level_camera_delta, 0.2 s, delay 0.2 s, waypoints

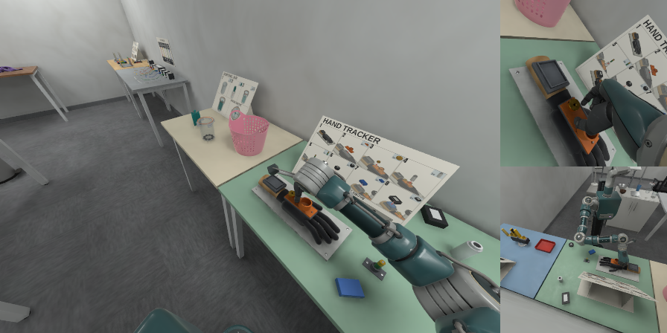R 172 477 387, 0 100 0, 36 0 93, 16, tips 15 24 124, 15 67 125, 6 43 74, -10 41 66, -21 39 59. Base. Camera 1346, 0 66 75, 100 0 0

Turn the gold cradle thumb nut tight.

R487500520500499500501t501501500i500501500m500500500r500500499l500500500 B500500500
